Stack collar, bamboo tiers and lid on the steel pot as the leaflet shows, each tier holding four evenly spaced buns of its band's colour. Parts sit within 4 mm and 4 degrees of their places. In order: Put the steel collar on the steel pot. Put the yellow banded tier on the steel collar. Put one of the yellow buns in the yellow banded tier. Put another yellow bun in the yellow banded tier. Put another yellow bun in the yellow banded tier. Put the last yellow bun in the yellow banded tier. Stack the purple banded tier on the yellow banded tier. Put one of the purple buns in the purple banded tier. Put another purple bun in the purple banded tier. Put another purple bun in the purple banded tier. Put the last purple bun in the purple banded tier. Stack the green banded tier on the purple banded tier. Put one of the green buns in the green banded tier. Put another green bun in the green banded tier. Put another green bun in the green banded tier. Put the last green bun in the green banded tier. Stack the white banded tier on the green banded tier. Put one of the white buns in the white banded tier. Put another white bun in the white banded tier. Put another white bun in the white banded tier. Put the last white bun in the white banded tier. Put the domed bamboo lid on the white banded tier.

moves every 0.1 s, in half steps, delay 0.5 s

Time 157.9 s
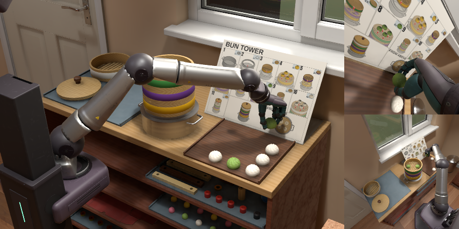C531 R576739627506600493578500563038t515518625i524571625m507571625r490541560l478541554e468669599

R399410549501458502500
R400410551501458502500
R398412552499456503500
R396414553498456501500
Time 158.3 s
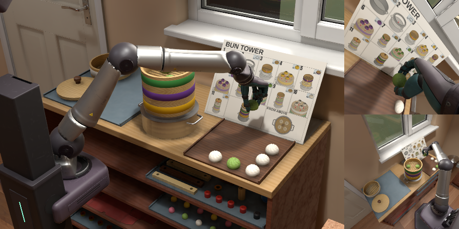C531 R561724636508600494561500579037t515519624i524571626m507571625r490541559l478541554e457659596

R392420553500456500500
R391428551501458502500
R387442552501458502500
R387464552501460502500
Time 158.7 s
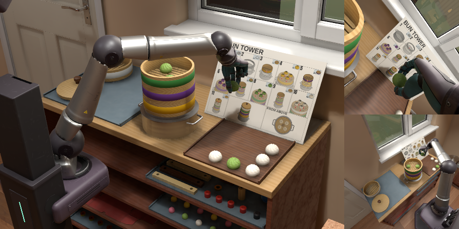C531 R544709644509600496540500592037t515519624i524571626m507571625r490541559l478541554e447652595

R390486550500462500500
R400502544501466502500
R418512534501470502500
R445512520
